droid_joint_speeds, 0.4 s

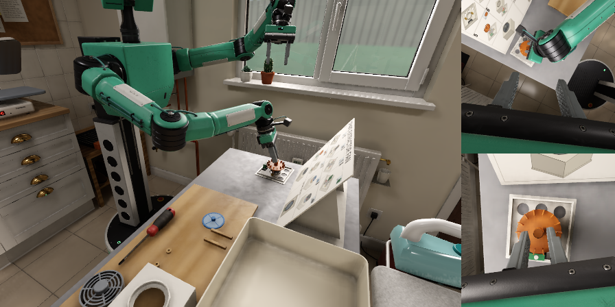R joints 74 18 -82 80 -125 79 60, 725 -42 72, 38 1 -93, 3 -100 0, 26. L joints 101 21 -67 72 -79 99 -23, 673 54 433, 6 -37 -93, -98 -19 1, 56. Torso joints 665. Base. Camera 810 -886 525, -28 84 -47, 94 33 3

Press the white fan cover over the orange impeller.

[0.17, 0.27, 0.13, 0.26, 0.25, 0.22, -0.09, 0.68, 0.00, 0.00, 0.00, 0.00, 0.00, 0.00, 0.00, 0.49, 0.001, 0.000, 0.000, 0.000]
